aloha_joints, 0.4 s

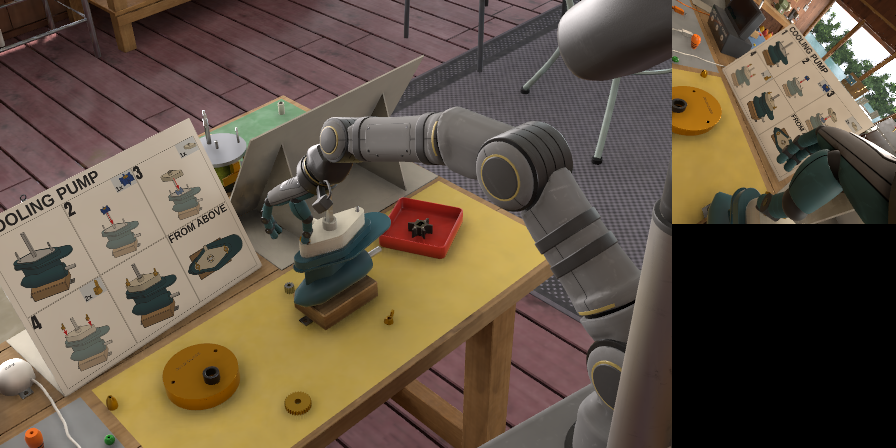R joints -4 43 9 70 17 35 -38, 632 159 183, 0 0 -100, 81 59 0, 40, tips 13 12 104, 17 64 105, 3 64 105. Torso joints 586. Base. Camera -360 601 1013, 71 -37 -60, -51 -86 -6
[-0.071, 0.746, 0.163, 1.220, 0.292, 0.615, -0.657, 0.49, 0.013, 0.012, 0.104, 0.017, 0.064, 0.105, 0.003, 0.064, 0.105, 0.586, 0.000, 0.000, 0.000]

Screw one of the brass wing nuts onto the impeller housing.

[-0.089, 0.797, 0.150, 1.135, 0.280, 0.646, -0.637, 0.33, 0.013, 0.015, 0.104, 0.017, 0.064, 0.105, 0.003, 0.064, 0.105, 0.586, 0.000, 0.000, 0.000]
